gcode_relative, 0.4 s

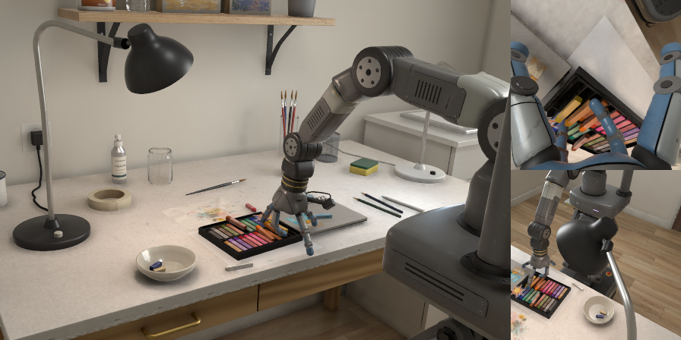R 520 53 20, 15 5 -99, -5 100 4, 80, tips 0 -97 106, 96 0 108, 0 -3 115, -76 0 122. Camera -402 767 560, 79 -53 -31, -55 -84 5

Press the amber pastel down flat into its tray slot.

G91 G1 X-0.1 Y-1.5 Z-0.6 A0.0 B0.0 C0.0 S81.0
